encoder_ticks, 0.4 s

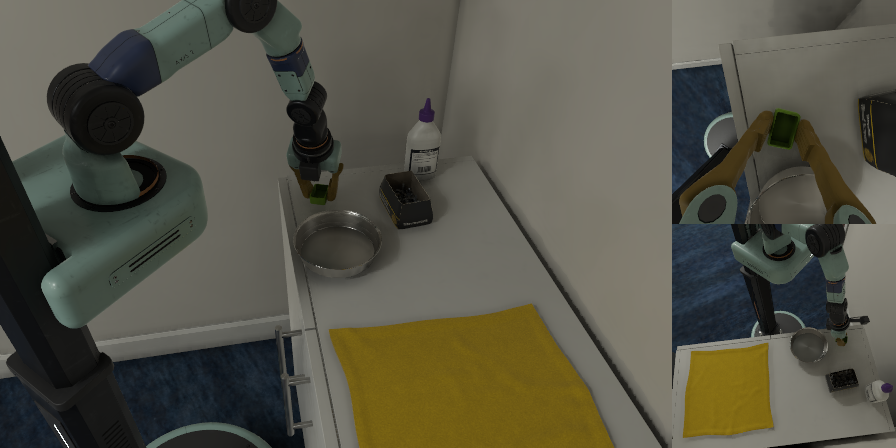R joints 16 60 100 59 12 84, 411 -56 46, 27 11 -96, 39 -92 0, 29. Torso joints 798. Camera -254 -553 679, 62 43 -65, 57 -82 0
2225,2736,3183,2716,2186,3008,29,798

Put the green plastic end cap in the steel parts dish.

2375,2592,3359,2822,2184,2859,21,798
